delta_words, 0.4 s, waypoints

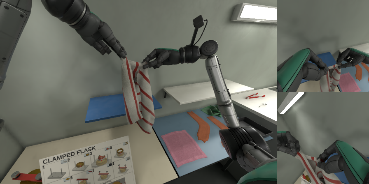R 26 95 399, -83 46 -32, -44 -18 88, 0, tips 17 37 125, 24 51 126, 8 49 126, -10 43 56, -22 41 51. L -54 46 352, 62 77 16, 23 1 -97, 0, tips 14 -40 125, 23 -44 123, 6 -50 126, -10 -43 56, -22 -42 51. Base. Head -17 28. Camera 1538, 0 48 88, 100 0 0

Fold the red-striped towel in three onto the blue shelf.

R left 10 up 5 near 10 tipnear 14 cw 2 tipleft 11t500524490i496487494m497490494r499499500l501499500 L right 11 up 49 away 13 tipaway 9 ccw 10 tipleft 32t506460477i494515492m497522486r500500500l501501501 B500500500
